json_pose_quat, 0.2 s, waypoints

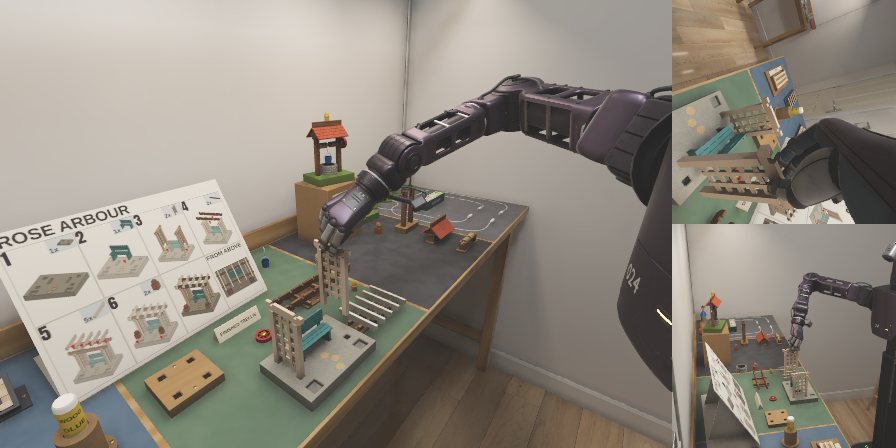R 490 -195 199, 48 -10 -87, 28 96 4, 1, tips 13 32 104, 21 46 105, 5 46 105, -9 35 47, -17 32 45. Base. Camera 281 322 471, 34 -86 -38, -94 -35 -3
{"arm": {"position": [0.490, -0.195, 0.199], "rotation": [0.253, 0.144, 0.956, -0.015], "gripper": 0.001, "thumb": [0.013, 0.032, 0.104], "index": [0.021, 0.046, 0.105], "middle": [0.005, 0.046, 0.105], "ring": [-0.009, 0.035, 0.047], "little": [-0.017, 0.032, 0.045]}, "base": [0.000, 0.000, 0.000]}

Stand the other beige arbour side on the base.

{"arm": {"position": [0.482, -0.185, 0.163], "rotation": [0.251, 0.145, 0.957, -0.015], "gripper": 0.000, "thumb": [0.015, 0.049, 0.097], "index": [0.018, 0.037, 0.102], "middle": [0.005, 0.037, 0.101], "ring": [-0.008, 0.034, 0.048], "little": [-0.017, 0.033, 0.045]}}
